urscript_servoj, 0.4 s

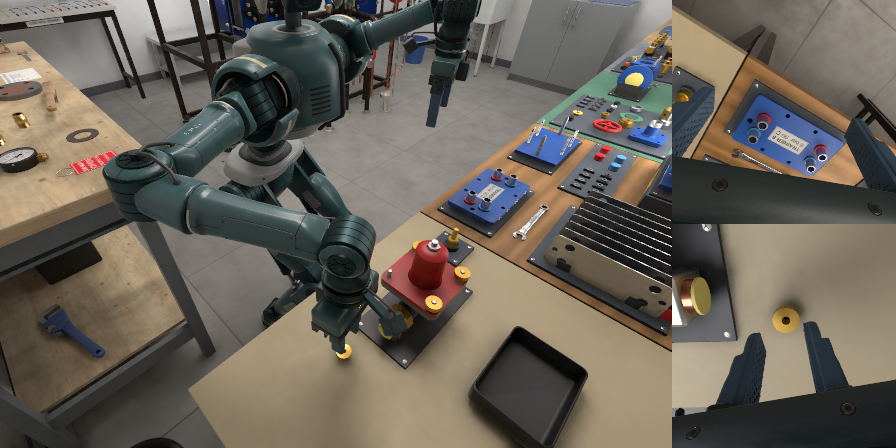R joints 115 84 -118 95 -88 86 18, 399 -504 844, 1 0 -100, -15 -99 -1, 33. L joints 115 17 -89 94 -65 96 -100, 395 10 1022, 0 0 -100, 0 100 0, 110. Torso joints 282. Base. Camera 507 -779 1354, -31 67 -67, 90 43 1
servoj([2.0095, 1.4712, -2.0645, 1.6521, -1.5324, 1.4958, 0.3170]) # right
rq_move(178) # right
servoj([2.0149, 0.2907, -1.5468, 1.6473, -1.1328, 1.6831, -1.7524]) # left
rq_move(0) # left
set_torso([0.282])
set_base([0.000, 0.000, 0.0000])

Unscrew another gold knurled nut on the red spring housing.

servoj([2.1590, 1.3419, -2.0173, 1.6001, -1.4398, 1.6848, 1.0250]) # right
